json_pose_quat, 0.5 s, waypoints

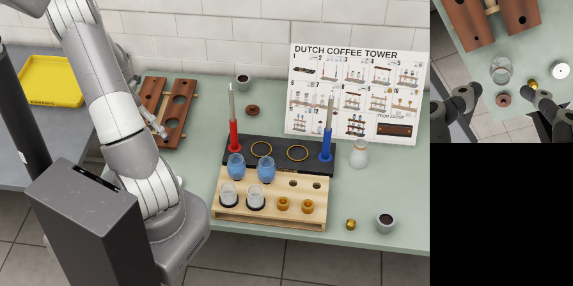R 379 387 157, 0 0 -100, 0 -100 0, 56, tips 0 -41 176, 30 124 157, 0 38 178, -30 123 159. Base. Camera -469 -607 1451, 53 42 -74, 55 -83 -7
{"arm": {"position": [0.379, 0.387, 0.157], "rotation": [0.000, 1.000, 0.000, 0.002], "gripper": 0.056, "thumb": [0.000, -0.041, 0.176], "index": [0.030, 0.124, 0.157], "middle": [0.000, 0.038, 0.178], "ring": [-0.030, 0.123, 0.159]}, "base": [0.000, 0.000, 0.000]}

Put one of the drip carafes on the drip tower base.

{"arm": {"position": [0.380, 0.387, 0.139], "rotation": [-0.001, 1.000, 0.000, 0.001], "index": [0.030, 0.124, 0.158], "middle": [0.000, 0.039, 0.178], "ring": [-0.030, 0.125, 0.157]}}
